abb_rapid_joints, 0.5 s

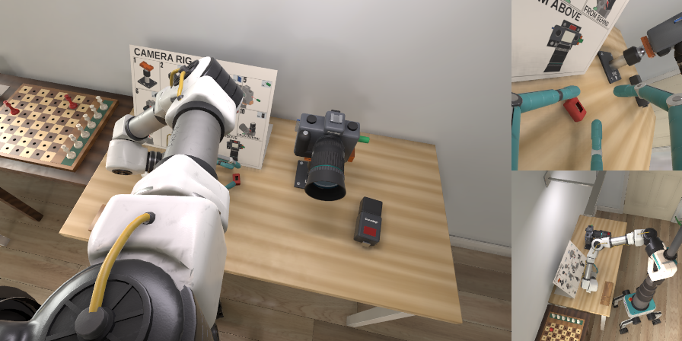R joints 77 20 -126 73 -115 113 42, 443 -354 52, -15 -92 -36, -88 -4 47, 52, tips 0 -32 199, 28 16 199, -28 16 200. Torso joints 398. Base. Camera 10 -284 767, 50 -16 -85, -27 -96 2
MoveAbsJ [76.9,20.0,-125.7,72.8,-115.3,113.2,42.0], vmax, fine, tool0;
g_MoveTo 51.8;
Set_thumb [0.0,-32.2,199.2];
Set_index [27.9,16.0,199.3];
Set_middle [-28.2,16.2,199.6];
Set_torso [398.2];
Set_base [0.0,0.0,0.0];

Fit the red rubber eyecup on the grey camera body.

MoveAbsJ [74.1,19.2,-126.2,69.0,-116.7,110.6,41.5], vmax, fine, tool0;
g_MoveTo 52.0;
Set_thumb [0.0,-32.4,199.0];
Set_index [28.1,16.1,199.3];
Set_middle [-28.9,16.5,199.5];
Set_base [-0.1,0.2,0.0];
